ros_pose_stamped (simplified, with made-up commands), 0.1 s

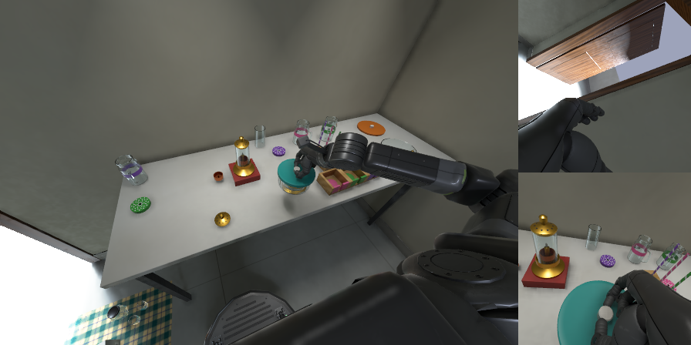R 419 -292 175, 13 32 -94, 92 -39 -1, 8, tips 18 30 107, 18 62 109, 6 45 62, -10 44 56, -22 42 51. L 222 541 447, 96 -24 18, -27 -93 24, 96, tips 15 12 123, 21 -106 124, 4 -106 125, -13 -107 122, -28 -104 102. Base. Head -20 46. Camera 76 -28 613, 64 -24 -73, -34 -94 1
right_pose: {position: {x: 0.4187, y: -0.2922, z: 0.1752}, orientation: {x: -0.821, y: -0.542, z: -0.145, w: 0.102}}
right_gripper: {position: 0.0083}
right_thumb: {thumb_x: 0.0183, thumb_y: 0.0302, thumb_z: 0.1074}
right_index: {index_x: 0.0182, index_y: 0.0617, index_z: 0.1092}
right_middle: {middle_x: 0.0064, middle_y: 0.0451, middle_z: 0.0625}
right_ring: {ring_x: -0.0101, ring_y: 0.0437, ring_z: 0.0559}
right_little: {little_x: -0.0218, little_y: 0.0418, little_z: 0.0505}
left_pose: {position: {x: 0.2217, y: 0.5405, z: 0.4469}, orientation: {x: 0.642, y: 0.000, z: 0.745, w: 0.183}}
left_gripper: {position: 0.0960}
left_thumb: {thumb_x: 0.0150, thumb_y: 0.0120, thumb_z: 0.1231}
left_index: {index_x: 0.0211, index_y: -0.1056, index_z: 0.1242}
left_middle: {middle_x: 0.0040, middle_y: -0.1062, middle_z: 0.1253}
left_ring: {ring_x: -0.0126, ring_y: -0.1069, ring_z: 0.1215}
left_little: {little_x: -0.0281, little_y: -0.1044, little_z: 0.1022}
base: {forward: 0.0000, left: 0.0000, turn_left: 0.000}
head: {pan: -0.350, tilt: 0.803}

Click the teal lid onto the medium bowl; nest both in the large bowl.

right_pose: {position: {x: 0.4116, y: -0.3210, z: 0.1813}, orientation: {x: -0.828, y: -0.533, z: -0.146, w: 0.100}}
right_gripper: {position: 0.0000}
right_thumb: {thumb_x: 0.0203, thumb_y: 0.0526, thumb_z: 0.0937}
right_index: {index_x: 0.0226, index_y: 0.0397, index_z: 0.0932}
right_middle: {middle_x: 0.0065, middle_y: 0.0451, middle_z: 0.0626}
right_ring: {ring_x: -0.0102, ring_y: 0.0438, ring_z: 0.0558}
right_little: {little_x: -0.0222, little_y: 0.0415, little_z: 0.0509}
left_pose: {position: {x: 0.2217, y: 0.5408, z: 0.4467}, orientation: {x: 0.642, y: 0.001, z: 0.745, w: 0.184}}
